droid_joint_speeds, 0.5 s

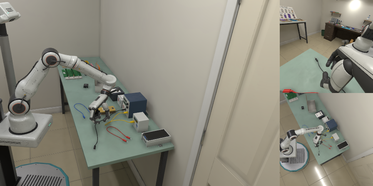R joints -23 29 94 -65 111 145, 565 40 102, 26 -32 -91, -77 -63 0, 11, tips 24 43 155, 25 89 157, 9 61 105, -14 57 94, -30 56 85. Torso joints 459. Base. Camera 762 -1201 962, 3 90 -44, 100 1 9

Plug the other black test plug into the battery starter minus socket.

[0.30, 0.13, -0.03, 0.17, 0.04, 0.27, 0.92, 0.000, 0.000, 0.000, 0.000, 0.000, 0.000, 0.000, 0.000, 0.000, 0.000, 0.000, 0.000, 0.000, 0.000, 0.000, 0.000, 0.000, 0.000, 0.000]
